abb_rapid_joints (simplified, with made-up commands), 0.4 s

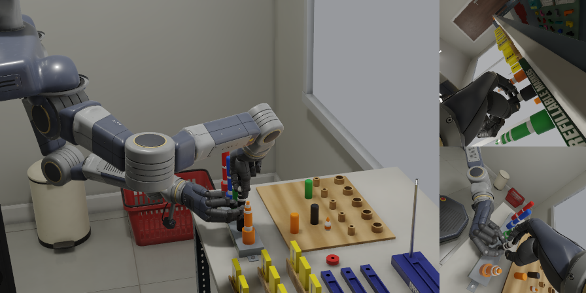R joints 68 86 -93 82 121 -74 -73, 463 -292 124, 0 0 -100, 16 99 0, 20, tips 15 29 125, 24 64 125, 6 64 125, -10 40 66, -22 39 59. L joints -53 21 -2 69 57 -3 -145, 458 -286 72, 94 -35 -6, 35 94 0, 12, tips 16 -32 124, 24 -59 125, 7 -60 125, -10 -43 56, -22 -41 51. Torso joints 599. Base. Camera -191 -1640 905, 37 83 -41, 91 -42 -4
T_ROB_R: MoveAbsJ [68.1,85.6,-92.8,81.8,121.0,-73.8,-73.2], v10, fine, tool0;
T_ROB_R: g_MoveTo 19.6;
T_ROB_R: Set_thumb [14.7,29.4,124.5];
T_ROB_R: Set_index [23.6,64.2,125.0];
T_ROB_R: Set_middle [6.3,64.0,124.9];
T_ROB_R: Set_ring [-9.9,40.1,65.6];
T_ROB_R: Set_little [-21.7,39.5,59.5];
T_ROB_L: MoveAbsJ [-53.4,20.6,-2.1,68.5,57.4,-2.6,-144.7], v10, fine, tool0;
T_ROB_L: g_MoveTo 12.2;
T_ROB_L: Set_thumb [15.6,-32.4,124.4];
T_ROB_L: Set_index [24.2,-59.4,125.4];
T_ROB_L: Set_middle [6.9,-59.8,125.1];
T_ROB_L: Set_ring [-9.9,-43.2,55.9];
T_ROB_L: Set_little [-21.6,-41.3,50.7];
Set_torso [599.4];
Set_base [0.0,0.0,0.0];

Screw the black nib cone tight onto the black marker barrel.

T_ROB_R: MoveAbsJ [48.7,86.7,-93.0,61.7,121.0,-103.4,-115.7], v300, fine, tool0;
T_ROB_R: g_MoveTo 19.3;
T_ROB_R: Set_thumb [14.9,29.4,124.5];
T_ROB_R: Set_index [23.6,63.9,125.0];
T_ROB_R: Set_middle [6.0,63.5,124.9];
T_ROB_R: Set_ring [-10.0,40.2,65.7];
T_ROB_R: Set_little [-21.5,39.5,59.5];
T_ROB_L: MoveAbsJ [-54.3,20.5,-0.7,68.8,56.7,-3.0,-144.5], v20, fine, tool0;
T_ROB_L: g_MoveTo 0.0;
T_ROB_L: Set_thumb [18.1,-52.5,117.4];
T_ROB_L: Set_index [22.0,-48.3,121.3];
T_ROB_L: Set_middle [6.0,-50.3,120.6];
T_ROB_L: Set_ring [-10.1,-43.4,55.7];
T_ROB_L: Set_little [-21.2,-41.3,50.7];
Set_torso [598.1];
Set_base [0.1,0.0,0.0];
